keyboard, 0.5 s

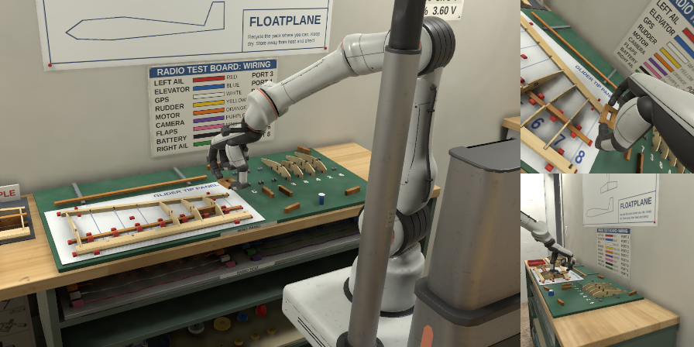R -66 606 1318, 0 100 -2, -62 1 79, 30, tips 23 31 157, 23 101 157, 9 63 91, -14 60 82, -31 59 74. Camera 669, 2 40 92, 100 -4 0

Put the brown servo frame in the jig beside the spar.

> a34 s23 e17 x15
